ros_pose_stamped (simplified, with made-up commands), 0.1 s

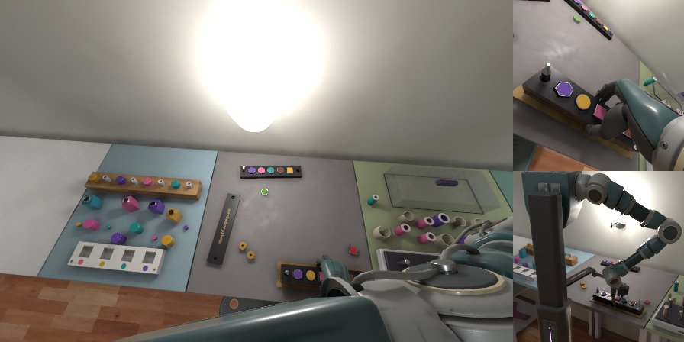R 151 -242 37, 0 0 -100, 97 -24 0, 50, tips 16 12 124, 24 77 126, 6 77 126, -10 43 56, -22 42 51. Base. Camera 118 -17 822, 52 -9 -85, -17 -99 0
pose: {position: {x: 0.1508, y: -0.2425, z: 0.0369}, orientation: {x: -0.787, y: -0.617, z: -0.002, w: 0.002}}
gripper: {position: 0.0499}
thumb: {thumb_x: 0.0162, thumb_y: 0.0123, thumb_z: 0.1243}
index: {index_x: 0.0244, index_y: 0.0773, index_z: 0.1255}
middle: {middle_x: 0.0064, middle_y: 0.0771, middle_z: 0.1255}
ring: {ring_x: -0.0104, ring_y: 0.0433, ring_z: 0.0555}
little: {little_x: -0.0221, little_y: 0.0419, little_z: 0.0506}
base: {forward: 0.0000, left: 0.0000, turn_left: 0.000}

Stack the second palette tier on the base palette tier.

pose: {position: {x: 0.1504, y: -0.2423, z: 0.0338}, orientation: {x: -0.787, y: -0.617, z: -0.001, w: 0.001}}
gripper: {position: 0.0352}
thumb: {thumb_x: 0.0186, thumb_y: 0.0434, thumb_z: 0.1177}
index: {index_x: 0.0226, index_y: 0.0624, index_z: 0.1233}
middle: {middle_x: 0.0062, middle_y: 0.0612, middle_z: 0.1211}
ring: {ring_x: -0.0102, ring_y: 0.0428, ring_z: 0.0556}
little: {little_x: -0.0217, little_y: 0.0419, little_z: 0.0505}
